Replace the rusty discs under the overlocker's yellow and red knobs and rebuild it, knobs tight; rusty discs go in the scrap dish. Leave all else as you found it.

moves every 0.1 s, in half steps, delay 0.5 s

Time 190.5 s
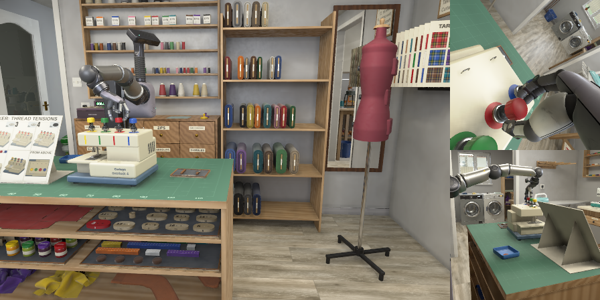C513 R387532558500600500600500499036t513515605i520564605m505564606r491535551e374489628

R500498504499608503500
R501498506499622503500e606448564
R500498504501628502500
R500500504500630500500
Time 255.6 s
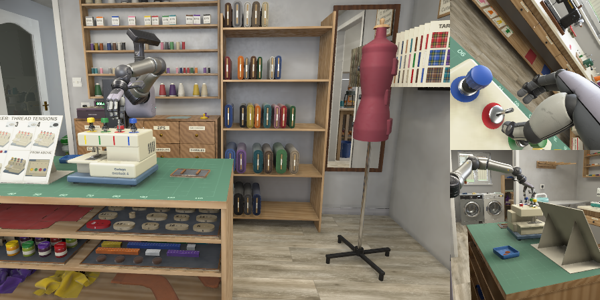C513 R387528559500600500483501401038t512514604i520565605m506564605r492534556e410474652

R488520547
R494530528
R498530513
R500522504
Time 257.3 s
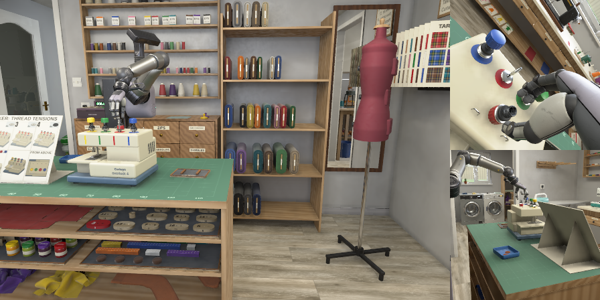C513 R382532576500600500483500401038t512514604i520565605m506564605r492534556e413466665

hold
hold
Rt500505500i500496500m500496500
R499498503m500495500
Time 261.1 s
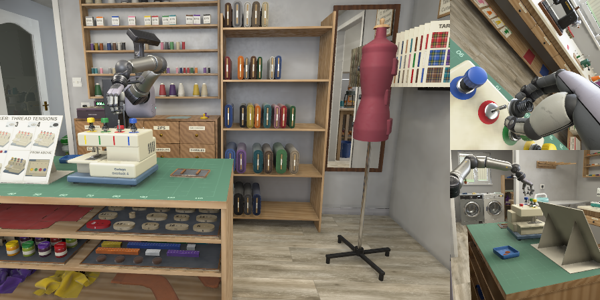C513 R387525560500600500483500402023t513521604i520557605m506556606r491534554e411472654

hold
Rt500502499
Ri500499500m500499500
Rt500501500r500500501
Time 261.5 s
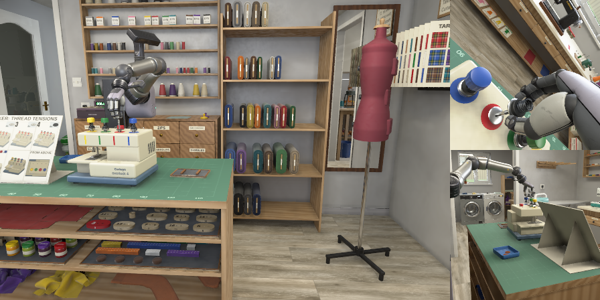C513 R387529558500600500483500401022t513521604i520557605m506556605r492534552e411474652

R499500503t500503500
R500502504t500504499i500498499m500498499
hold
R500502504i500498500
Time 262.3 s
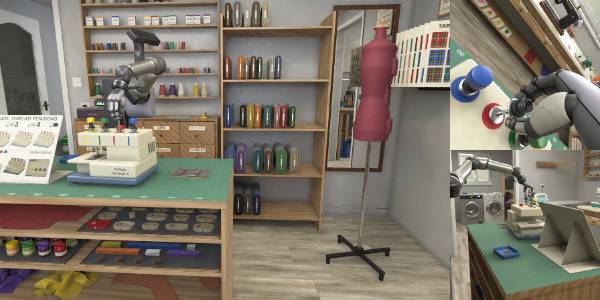C513 R387530559500600500483500401022t512521604i520557605m506556605r492534553e411474653

R501502502i500498499
R501502502t501503499
R501502502t501502499r500500501
Ri499499500
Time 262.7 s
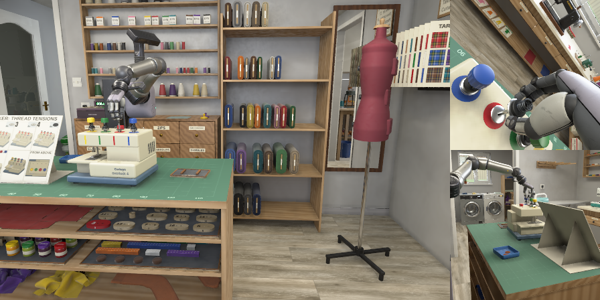C513 R387531559500600500483500401022t512521604i520557606m506556605r492534552e411474653

Rm500499500
Rr500500501
Rt500505500i500498500m500498500
Rm499498499r500500499
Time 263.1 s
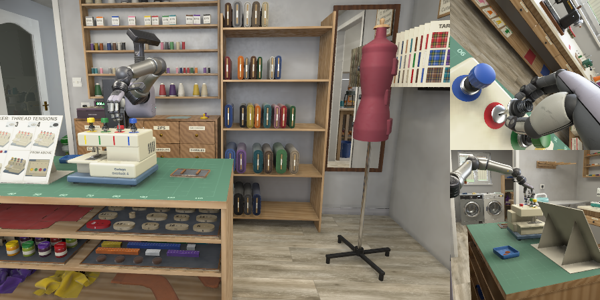C513 R387531559500600500483500401022t513521605i520556605m506556606r492534552e411474652

R499500503t500504500e505510497
R499504503t500503499m500498499e504510495
R499510503t500502499
R499516503r500500501
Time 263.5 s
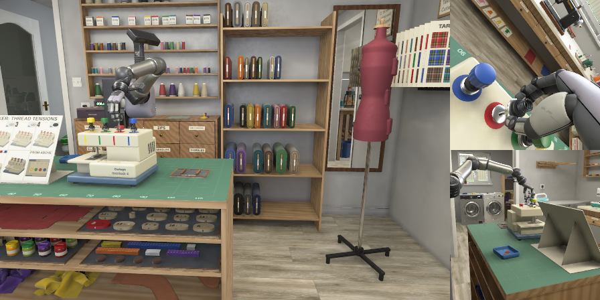C513 R387532559500600500483500401023t513521604i520557605m506556606r492534553e411474652

R499522503t500502500i500499500m500499500
R499526503
R501528502t500502500r500500501
R501528502
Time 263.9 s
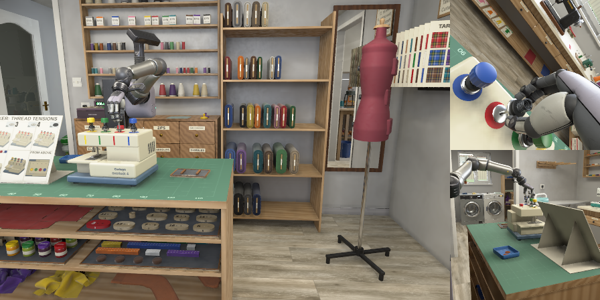C513 R387532559500600500483500401022t513521605i520557606m505555605r492534552e411475652

R501524502r500500501
R499516503t500501500
Ri500499500m500499500
Rt500499500i500501500m500501500r500500499
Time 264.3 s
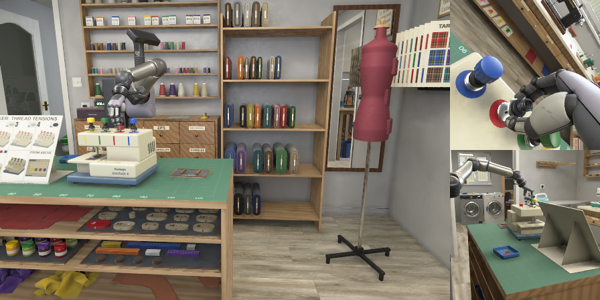C513 R387536559500600500483500401023t513521605i520557606m505556606r492534553e411476652

Rt500498500i500503500m500503500
Rt500496500i500504500m500504500
Rt500494500i500506500m500507500r500500501
Ri500506500m500507500
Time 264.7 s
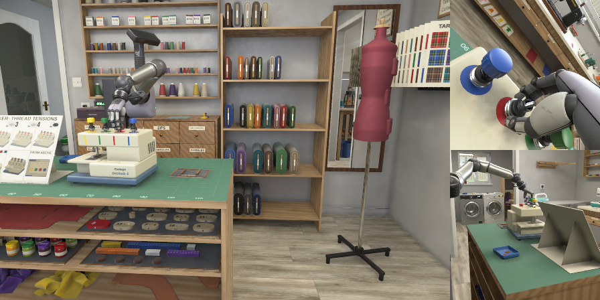C513 R387540559500600500483500401023t513521605i520557606m505556606r492534554e411477651

Rm500505499r500500502
hold
hold
Ri500499499
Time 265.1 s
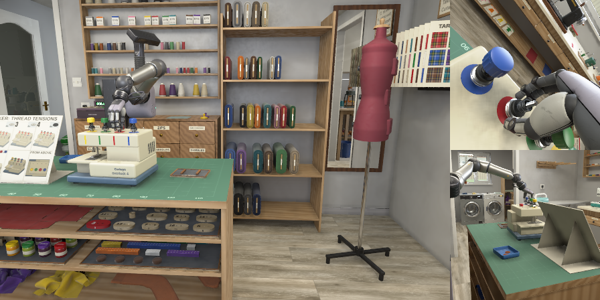C513 R387541559500600500483500401029t512518605i520560606m505559606r492534553e411477651

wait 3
R499488503m500499500
R499474503
R501450502
R500432504
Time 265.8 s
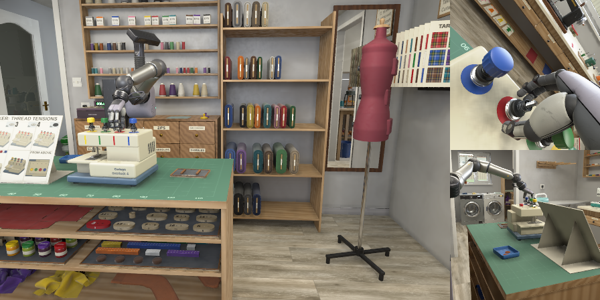C513 R387541559500600500483500401038t512514605i520564605m505565605r491534555e411477651

R498424510
R495428521
R490446541e509476534
R484466560
R481486575
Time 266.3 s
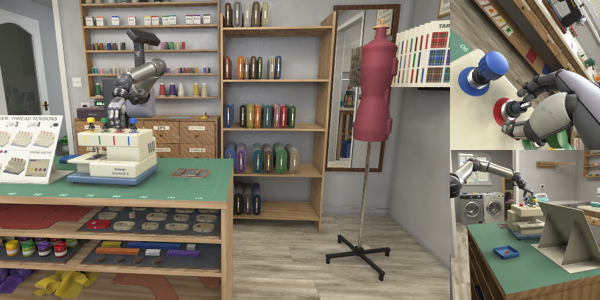C513 R387537559500600500483500401038t512514605i520564605m505564605r491534555e411476651

R481500580
R482520566
R489536544
R494542523503502501500
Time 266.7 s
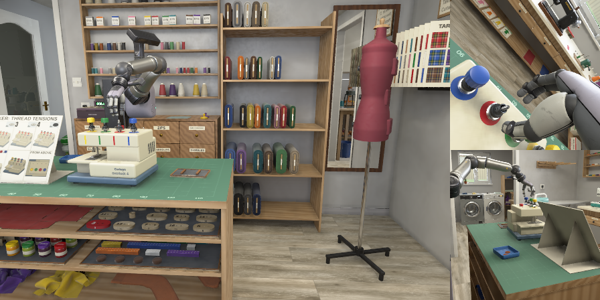C513 R386526561500600500483500401038t512514605i520564605m505564605r491534555e411471655

R498536510
R498522505
R500510504500500500500
hold
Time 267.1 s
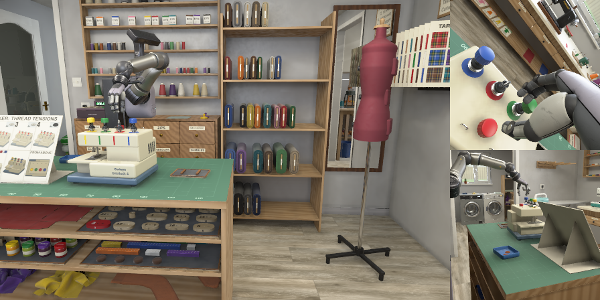C513 R383525573500600499483499401038t512514605i520564605m505564605r491534555e413466664

hold
hold
R500506500e504506495
R498516501
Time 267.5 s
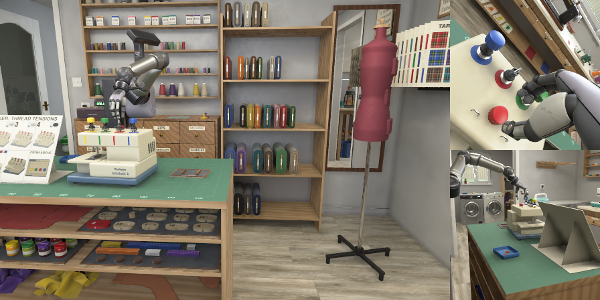C513 R383531576500600500482500402038t512514605i520564605m505564605r491534555e413465665

R498530501
R499540503
R501542502
R499538503
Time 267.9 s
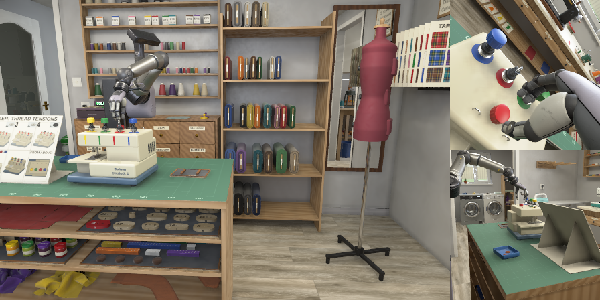C513 R383532576500600500482500402038t512514605i520564605m505564605r491534555e413465665

R501526502
R501516502
hold
R499502503
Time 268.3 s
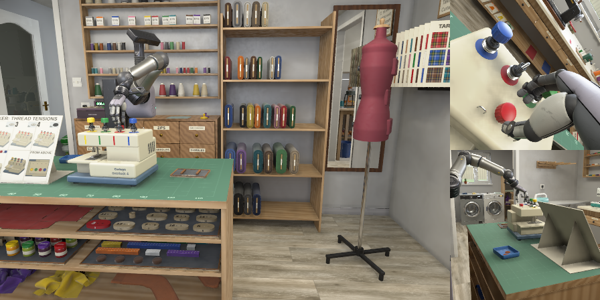C513 R383537576500600500482500402038t512514605i520564605m505564605r491534555e413466663

hold
Rt500506499i500497500m500496500
Ri500496500
Rt500506499i500496500m500495500
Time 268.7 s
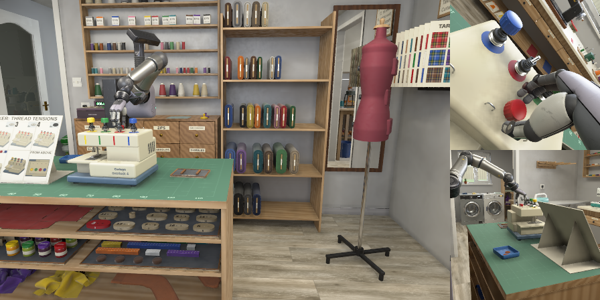C513 R383542576500600500482500402038t512514605i520564605m505564605r491534555e411466661

Rt500504500i500496500m500495500
Ri500496500
Ri500499500m500499500
Rt500505499i499498500m500498499r500500498
Rt500504499
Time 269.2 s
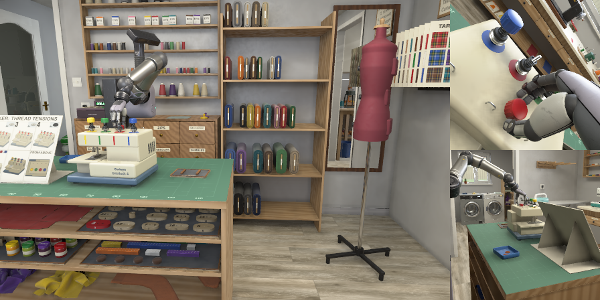C513 R383542576500600500482500402031t512518604i520562605m505561605r491534555e411466661

R501496502r500500498
R501488502i500498500m500498500r500500498
R501474502
R499452503
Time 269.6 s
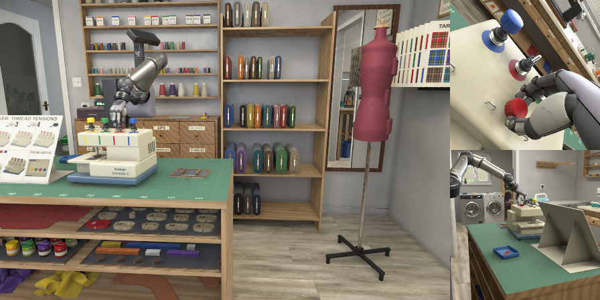C513 R383542576500600500482500402024t513521604i520558605m505557605r491534555e411466661

R499432503r500500499e512500519
R502422499e514500518
R503424492e510502511
R507438474e503508492
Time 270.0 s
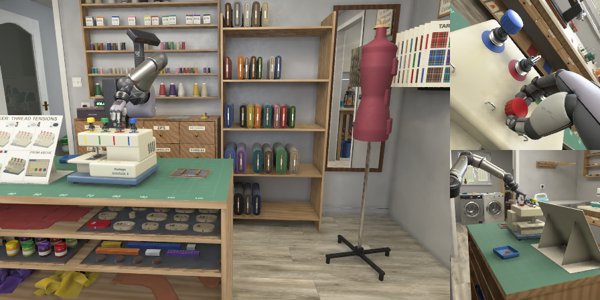C513 R383542576500600500482500402022t513522604i519558605m505557605r492534553e411466661

R513458455e497518472
R516478435m500498499e493530452
R519490425i500498499r500501499
R519504432t500504499
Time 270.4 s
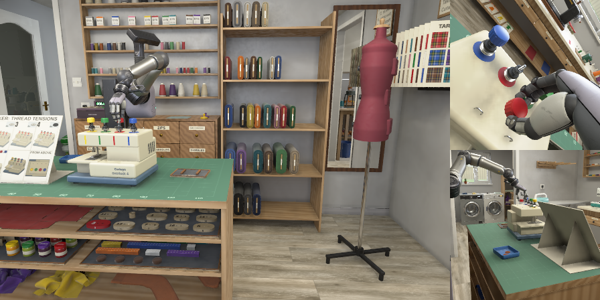C513 R383532576500600500482500402022t513522604i520557605m505557605r492534551e413466664

R515514447
R509520470i500498500m500498500
R504518487
R501512497
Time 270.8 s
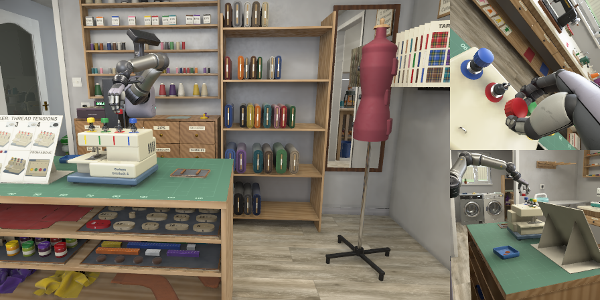C513 R384524569500600500482500402022t513522604i520557605m505557605r492534551e413468661

R501506502
hold
hold
hold
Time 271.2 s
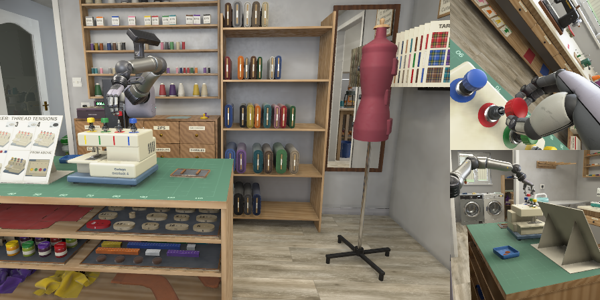C513 R387526559500600501482501402022t513522604i520557605m505556605r492535550e411473653

R500500504
R498502505
R500504504
R500504504
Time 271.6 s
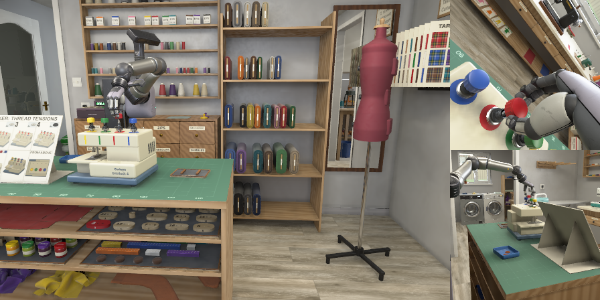C513 R387528558500600500482500402022t513522604i520557605m505556605r492535550e411474652

hold
R499502503
R499502503
R498504501
R499504503
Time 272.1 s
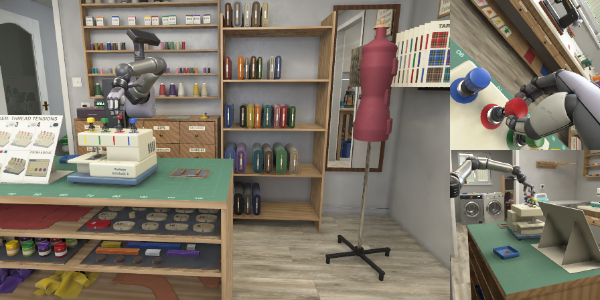C513 R387529559500600500482500402022t513522604i520557605m505556605r492535550e411474653

R501506502
hold
hold
hold
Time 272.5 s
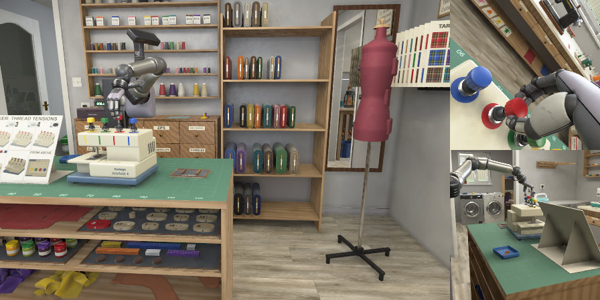C513 R387529559500600500482500402022t513522604i520557605m505556605r492535550e411474653

R499498503
hold
hold
R499500503t502513497i499493498m499493497
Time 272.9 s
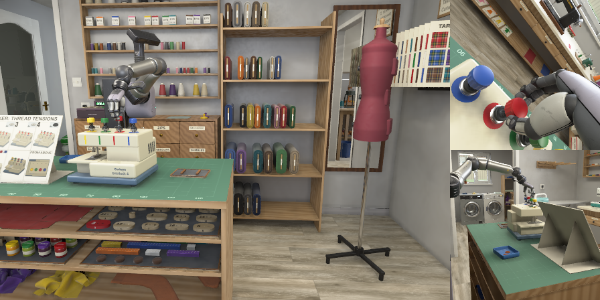C513 R387530559500600500482500402022t512522604i520557605m505556605r492535550e411474652

R499502503t503526491i498486496m499486494
R499504503t505535483i497481493m499482491r500500499
R498506501t504534484r500501498
Rt504531486m500484493
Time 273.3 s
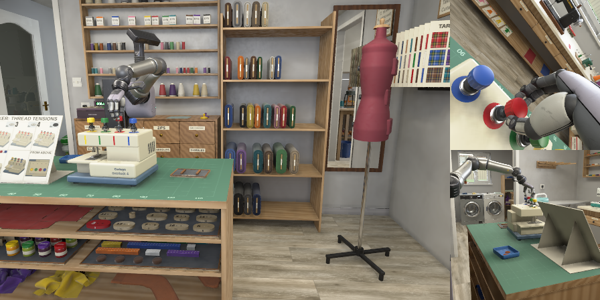C513 R387530559500600500482500402022t512522604i520557605m505556605r492535550e411474652

R501502502500502500500t503528488i499483494m501486494r500501498
R501500502500524500500t502525491i499487496m501489496
R501500502500552500500t501520494i499490497m500492497
R503500501500588500500t500515496i499492498m500494498e554602492
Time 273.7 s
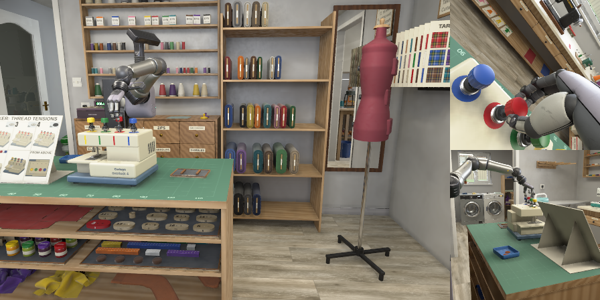C513 R387531559500600500482500402018t513525604i519556605m504554604r491535550e411474652

R503500501500614500500t501511497i499494498m500495498
R501500502500632500500t501508498i500496499m500497499
R499500503500636500500t503506499
R499500503499622503500t503509498i499495499m500495498
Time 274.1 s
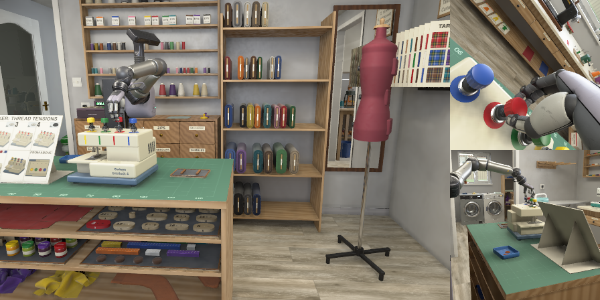C513 R387531559500600500475500403019t513524604i520556605m505554605r491536547e412476652

R499500503499598503500i499496499
R499500503499562503500t501503500i500499500m500499500
R499500503500532500500t500499500i500501500m500501500
Rt500498500i500502500m500503500
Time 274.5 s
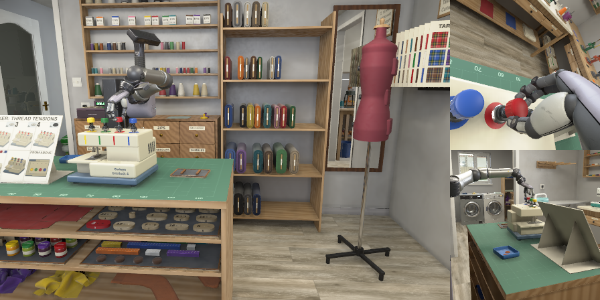C513 R387531558501600501422501437020t511523604i520556605m505556605r491536547e419492649

Rt500497500i500504500m500504500
Rt500496500i500505500m500505500
Rt501494500i500505500m500505500r500499503
Rt501496500m500504500r500499504
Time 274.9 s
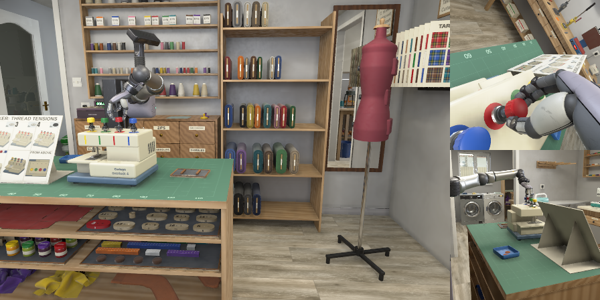C513 R387531558499600500401499485021t511522605i520556605m505556605r491536547e409499639

Rt502498500r500499504
Rr500499504
R499498503500498500500i500501500r500499504
R499498503500486500500r500499503e514504510
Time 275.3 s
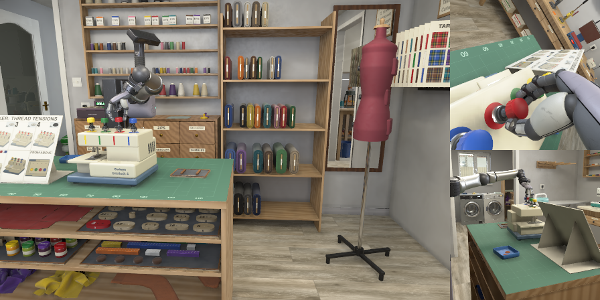C513 R387532558499600500401499488030t511518605i520561605m505560605r491536547e408499638

R499498503500470500500
R501496502499434498500
R501498502499402498500e564476562
R500496504498380501500
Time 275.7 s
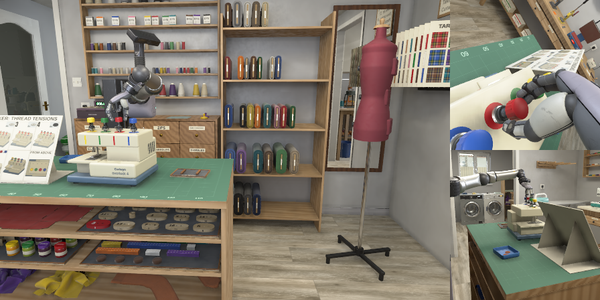C513 R387532558500600500401500488035t512515605i520563605m505564605r492535553e407499638

R497496506496372502500
R496496505496368502500e485390540
R495498503496368502500
R495498503497368504500
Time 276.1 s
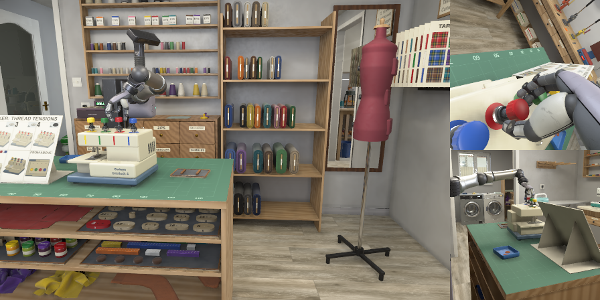C513 R387532558501600501406501465036t513515605i520564605m505564605r492534555e412499641

R496498502497368504500
R497498504498368501500e350418463
R498498501498366501500
R500498500497366499500e393510438
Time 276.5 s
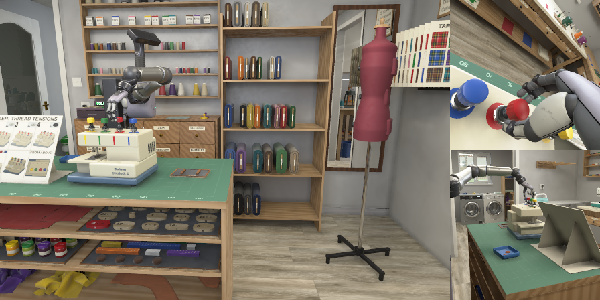C513 R388532558502600501455501411036t513515605i520564605m505564605r492534555e418486651

R500498500497366499500e427550430
R501498502497366499500e440578423
R502498504497368499500t500505500i500496500m500496500e441602420
R500500504500386500500t500506500m500495500
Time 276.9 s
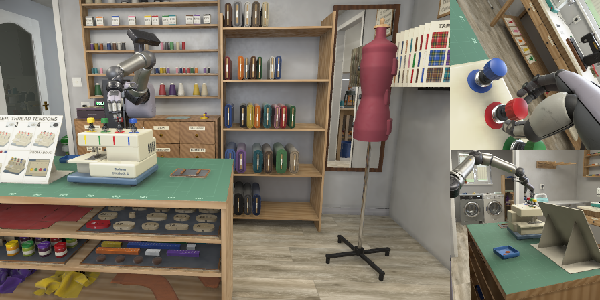C513 R387532559500600501529501404036t513515605i520564605m505564605r492534555e398466649

R498500505500408500500i500496500m500495500
R499500507500444500500t500505500i500496500m500495500
R499498507500472500500t500500499i500496500m500496500
R501498506t500499500i500496500
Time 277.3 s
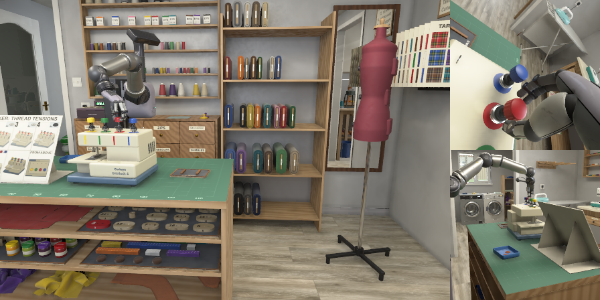C513 R387531558500600500588500453036t513515605i520564605m505563605r492534555e383471639

Rt501515496i499494499m500494498
Rt503530489i498488496m500487494r500500498
Rt505539480i497482493m499483491
R502498504500512500500t504534484i498484494m499484492r500500498
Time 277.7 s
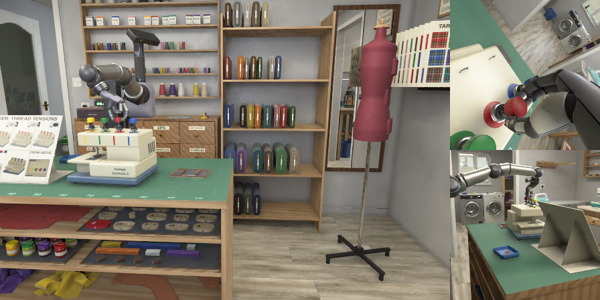C513 R387532558500600500600500500024t513521605i520558605m505557605r492534555e373487629

R504496503500534500500t504532485i498483494m500484493r500500498
R504496503500564500500t503525490i499486495m502488495r500500498e557422540
R503496505500594500500t502517495i499492498m501492498r500500498
R503496505500616500500t502516495m500493498r500500498
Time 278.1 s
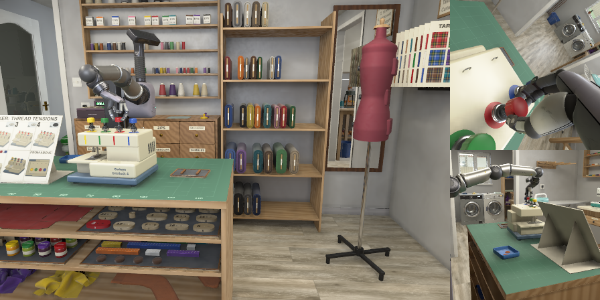C513 R387532558500600500600500503019t513524604i520556605m505555605r492534554e371489628

R503498505498626501500t502515496i498494499m500494498r500500498e600436570
R502498504500628500500t502513496i499495499m500495498r500501498
R502498504501630502500t502511497m500496498r500501498
R504498503500630500500r500501498e619524555
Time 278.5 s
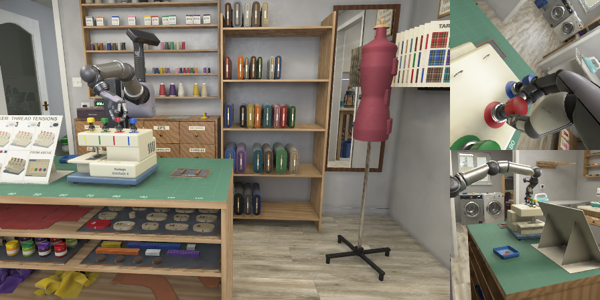C513 R387532558500600501598500480019t512524604i521556605m505555605r492534551e376483631

R503498501498630501500t502514496i499494498m500493497
R503498501498630501500t502518495i498492498m500491497r500501499
R503498501498630501500t503520494i498491498e601614520
R503498501498630501500t503521493i498490497m500490496
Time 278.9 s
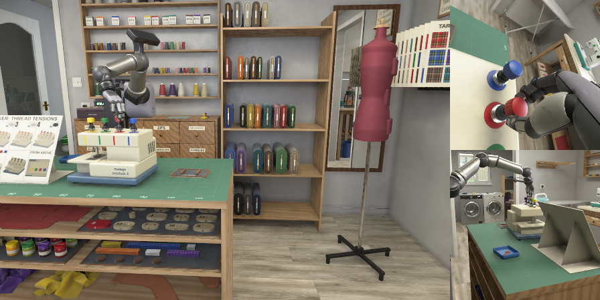C513 R387532558500600501561500421020t512523604i520556605m505555605r492535549e391470642

R502498499498630501500
R502500499499630503500t503518494i499491497m499491497
R500498500499630503500t504517495i499493498m499492497e469576444
R500498500499622503500
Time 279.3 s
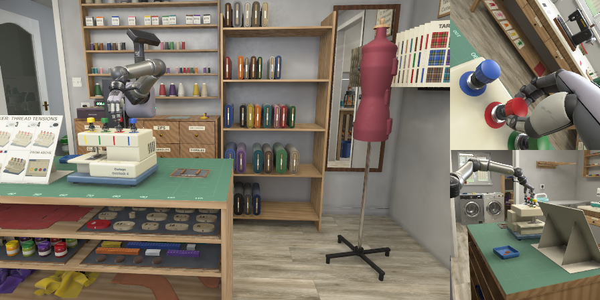C513 R387532559500600501490501400020t512523604i520556605m505555605r492536547e411476650

R498498501499604503500
R498498501499574503500t502509498i500496499m500496499
R499500503499542503500t499500500i501500500m500499500
Rt500499500i500502500m500501500
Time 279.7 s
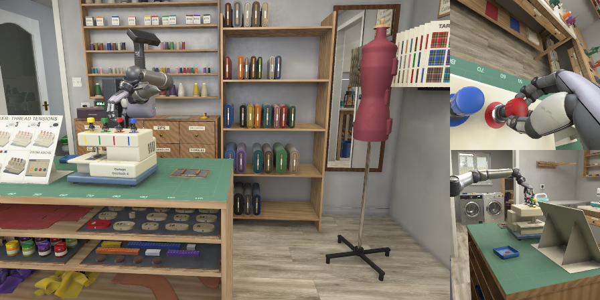C513 R387532559501600501426501433020t511523604i520556605m505555605r492536547e420495649

R499500503t501498500i500503500m500503500
Rt501497500i499504500m500504500
Rt501493500i500506500m500506500r500499502
Rt501495500i500504500r500499504
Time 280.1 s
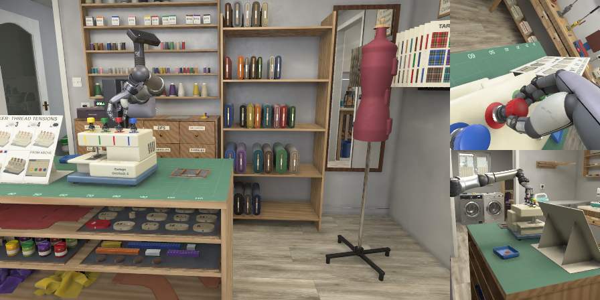C513 R387532558500600500402500482021t511522605i520556605m504556605r492536547e410501639

Rm501503500r500499504
Rr500499505
Rr500499504
R499498503500494500500r500499503
